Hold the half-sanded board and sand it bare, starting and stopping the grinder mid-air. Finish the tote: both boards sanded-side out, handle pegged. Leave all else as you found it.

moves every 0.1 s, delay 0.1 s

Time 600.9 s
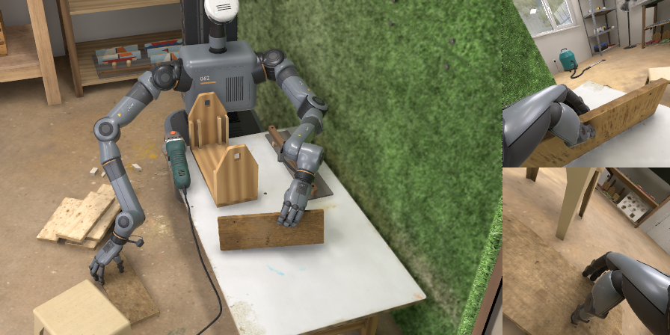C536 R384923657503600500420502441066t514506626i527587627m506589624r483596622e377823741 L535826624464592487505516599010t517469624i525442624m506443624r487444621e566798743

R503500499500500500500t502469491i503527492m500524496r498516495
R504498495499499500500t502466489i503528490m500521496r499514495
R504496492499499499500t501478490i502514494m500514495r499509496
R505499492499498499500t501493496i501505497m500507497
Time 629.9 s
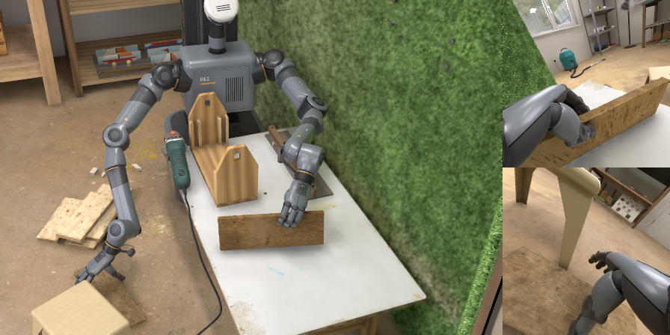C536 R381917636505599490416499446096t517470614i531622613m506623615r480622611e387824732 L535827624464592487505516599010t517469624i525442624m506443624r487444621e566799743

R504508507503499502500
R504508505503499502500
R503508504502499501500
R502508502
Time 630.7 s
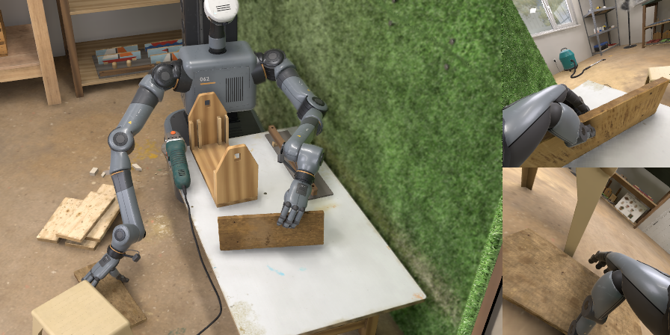C536 R383925640502600496417500444096t517470614i531622613m506623615r480622611e392827731 L535827624464592487505516599010t517469624i525442624m506443624r487444621e566799743

R500508500
R501508500
hold
R500501500
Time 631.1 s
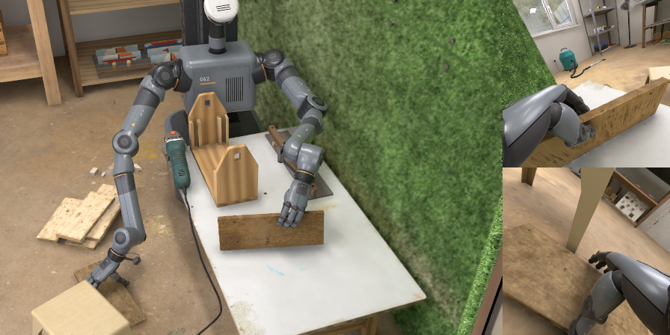C536 R383928640502600496417500444096t517470614i531622613m506623615r480622611e395830731 L535827624464592487505516599010t517469624i525442624m506443624r487444621e566799743

hold
hold
Rt500502501i500498502m500497502r500497502
Rt500506503i499495504m500494504r501495504
Rt500505503
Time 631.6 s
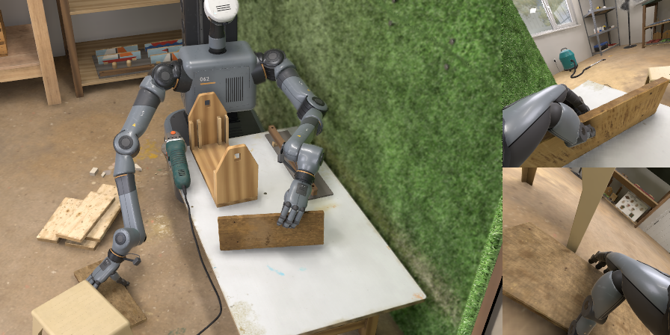C536 R383929640502600496417500444096t517471614i531621614m506622615r481621612e396830731 L535827624464592487505516599010t517469624i525442624m506443624r487444621e566799743

Rt500499500i499494504m500495504r501495503
Rt500498499i500499500m500495503r500499500
Rt500509505i500493503m500497501r500498501
Rt499524510i499487504m500495500r500498501
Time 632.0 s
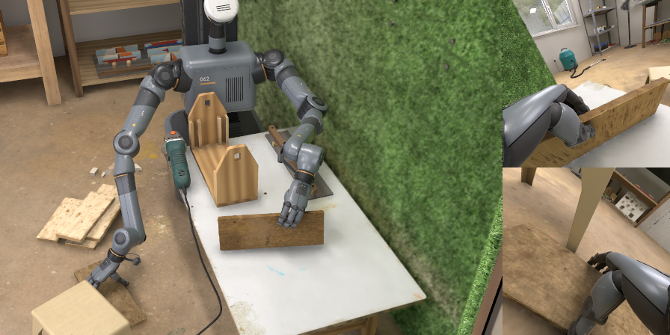C536 R383929640502600496417499444096t517470614i530617617m506616620r481617615e396830731 L535827624464592487505516599010t517469624i525442624m506443624r487444621e566799743

Rt500536512i499481506m500491500r500496502
Ri499481506m500491501r500495502
Rt500534510i499481506m500490502r500494502
Ri499481506
Ri499481506
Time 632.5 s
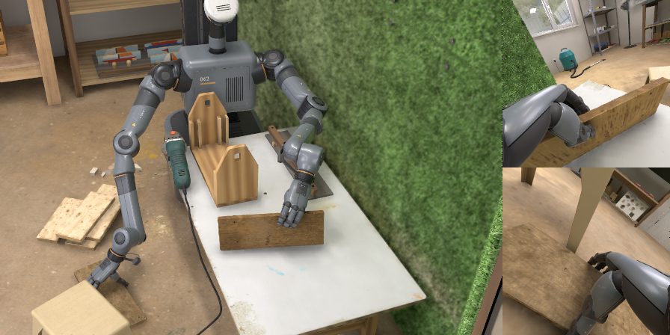C536 R383929640503600496417500444096t516476617i530616617m506616618r481617615e396830731 L535826624464592487505516599010t517469624i525442624m506443624r487444621e566799743

Rt501532510i499480507r500495502
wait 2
R500499501
R501498501i499480506r500495502
R501496502
R501496502
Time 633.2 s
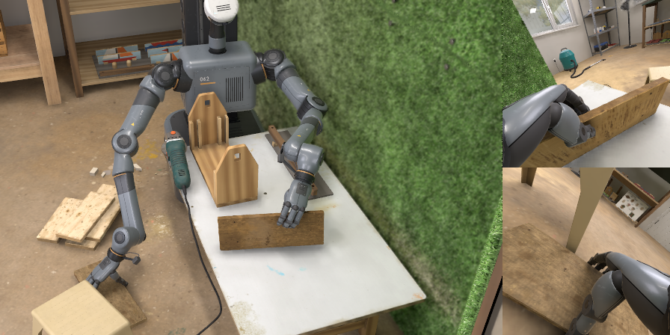C536 R383928640503600496417500444096t516476617i530616617m506616619r481617615e395829731 L535827624464592487505516599010t517469624i525442624m506443624r487444621e566799743

R501496502500500501500
R501498502t501529509i499481506m500490502r500495502
Rt500526506i499484505e499498499
Ri499484504
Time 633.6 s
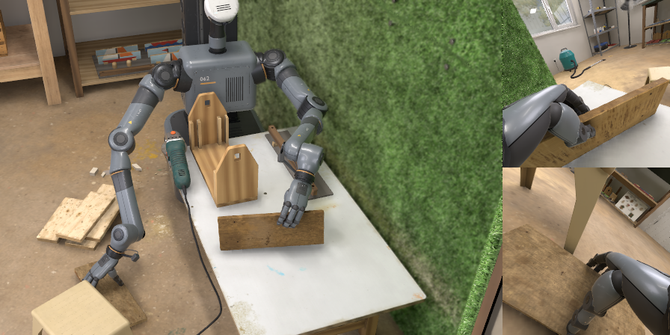C536 R383924640503600497417501445096t516491623i530610620m506611620r481612617e392827732 L535826624464592487505516599010t517469624i525442624m506443624r487444621e566799743

Rt501530502i499478507m500484506r500498501
R504507504t502531501i498474508m500483506
R504508504t502531500i498473508m500483505
Rt502528500i498473506m500481502r500499501
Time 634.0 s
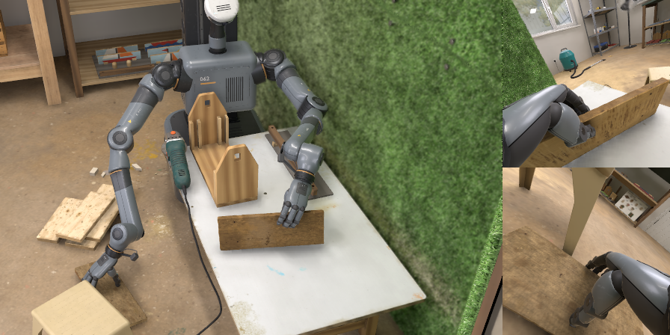C536 R382923640503600497417501445088t515502625i529606623m506607624r482610618e391826731 L535826624464592487505516599010t517469624i525442624m506443624r487444621e566799743

R506511505499499503500t502530500i498471503m500481500r500499501
R506508504498499505500t502525499i498475499m500483499
R504508505497500507500i499487497r500498501
R501507504495500509500t505531491i498477494m500479498r500498501
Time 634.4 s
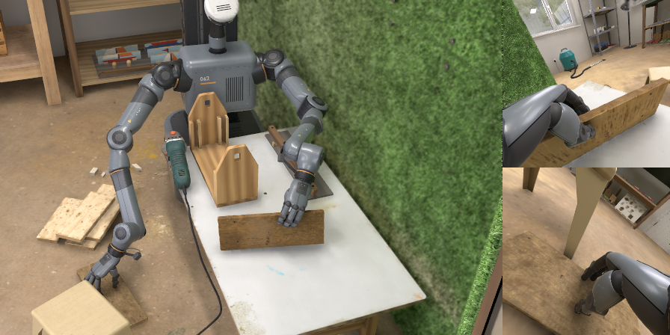C536 R384923640501600496417499444044t514520626i526575626m506587624r482609619e390826731 L535826624464592487505516599010t517469624i525442624m506443624r487444621e566799743

R501505504493500510500t507540482i498471491m500469495r500498501
R502504503494501509500t505532484m500473496r500498501
R501498501t502514491i499487495m500483497r501491503 L499498500
Rt503510494i499487495
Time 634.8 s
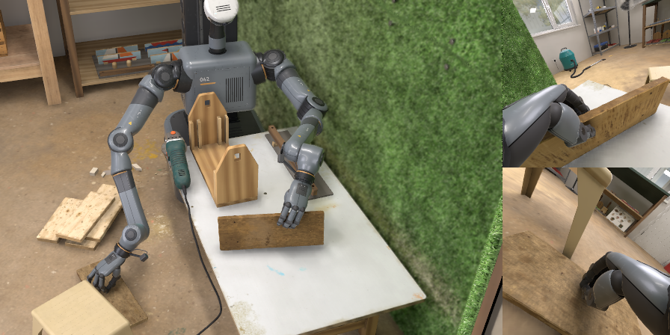C536 R385924641490599488418485445000t517549616i524556622m506557621r482607620e390828733 L535827624464592487505516599010t517469624i525442624m506443624r487444621e566799743

Rt500483507i500505503m500504504r500496500
Rt500486507i500503503m500502504r500498499
Rt500489506m500500503r500499499
Rt499497503i500498501m500496501r500496500
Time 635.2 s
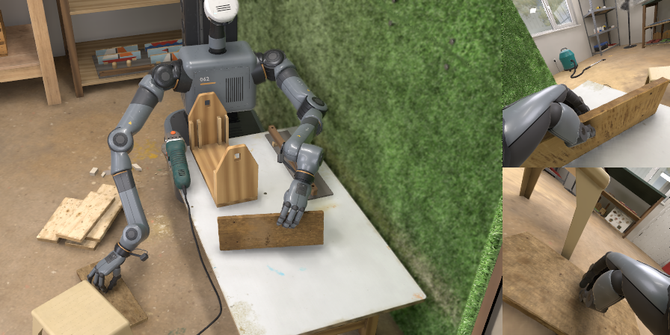C536 R384923641489599488418484445004t517538622i525559624m506558624r483600621e390828733 L535826624464592487505516599010t517469624i525442624m506443624r487444621e566799743

Rt499500501i500495500m500495500r500495500
Ri500497500m500497500r501492501
R499499501501500499500t500489501i501507500m500509500r503471500
R497495502502500497500t500481500i501515500m500512499r502479500
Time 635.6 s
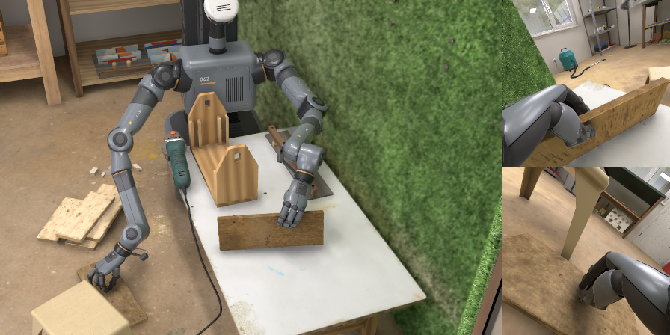C536 R384923641489599488418485445000t517539623i524555625m506554625r483592622e390828733 L535827624464592487505516599010t517469624i525442624m506443624r487444621e566799743

R496491503502500496500t500473499i502518500m500516500r501488499
R496489503502500496500t500479499i502519500m500516500r499506499
R496490502503500496500t500483500i502518500m500518501r499513500
R497493502502500497500t500486501i502518500m500518501r499515500
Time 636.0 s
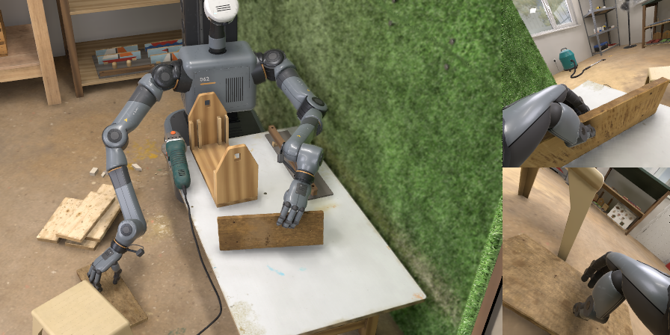C536 R383920643495599491417491445045t517513623i526576625m506573625r485578621e386825734 L535827624464592487505516599010t517469624i525442624m506443624r487444621e566799743

R499497501502500498500t500485500i502518500m500520500r498517500
R498499501501501498500t500486500i501515500m500522499r499515499
R499499500501500498500t500483497i502517497m500522498r499515499
R498499501t500484495i502516495m500519496r498516496
